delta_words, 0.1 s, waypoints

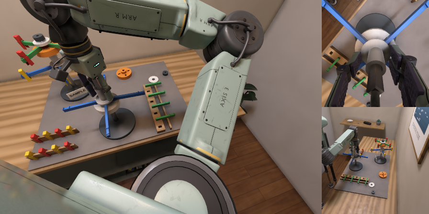R -194 319 294, 0 100 0, -88 0 48, 50. Base. Camera 539, 0 81 59, 100 0 0

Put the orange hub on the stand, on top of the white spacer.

R up 23 ccw 1 B500500500
